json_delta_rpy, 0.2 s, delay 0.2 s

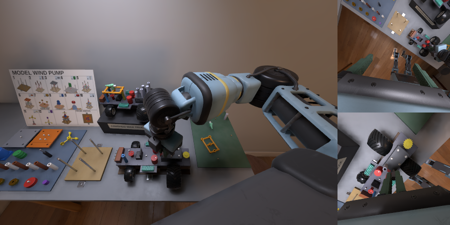R 386 -81 140, 0 0 -100, -86 -51 0, 11. L 367 225 464, 0 0 -100, 0 -100 0, 110. Base. Head -20 45. Camera 190 -28 535, 67 -24 -71, -34 -94 0

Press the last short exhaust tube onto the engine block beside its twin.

{"right": {"position": {"x": 0.1, "y": 0.1, "z": -6.0}, "grip": 0.00}}
